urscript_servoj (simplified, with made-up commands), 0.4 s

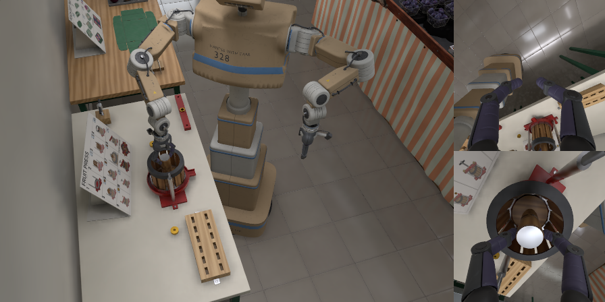R joints 88 17 -116 68 -65 8 -7, 455 -231 182, 0 -1 -100, -87 50 0, 39, tips 0 -27 145, 0 28 146. L joints 113 48 -119 106 -74 11 -33, 377 352 311, 0 0 -100, 100 1 0, 24, tips 0 20 146, 0 -20 147. Torso joints 659. Base. Camera 1438 280 1537, -62 -15 -77, -24 97 1
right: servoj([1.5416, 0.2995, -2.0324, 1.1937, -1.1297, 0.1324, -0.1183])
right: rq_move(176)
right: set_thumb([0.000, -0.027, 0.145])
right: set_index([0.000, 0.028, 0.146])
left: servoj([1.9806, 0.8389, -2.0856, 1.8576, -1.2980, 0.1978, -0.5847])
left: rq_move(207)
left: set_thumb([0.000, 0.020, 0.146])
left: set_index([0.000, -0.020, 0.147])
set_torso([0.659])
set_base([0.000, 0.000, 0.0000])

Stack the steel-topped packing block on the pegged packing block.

right: servoj([1.5282, 0.2932, -2.0370, 1.1776, -1.1207, 0.1310, -0.1256])
right: rq_move(206)
right: set_thumb([0.000, -0.006, 0.138])
right: set_index([0.000, -0.004, 0.133])
set_base([0.000, 0.000, -0.0003])
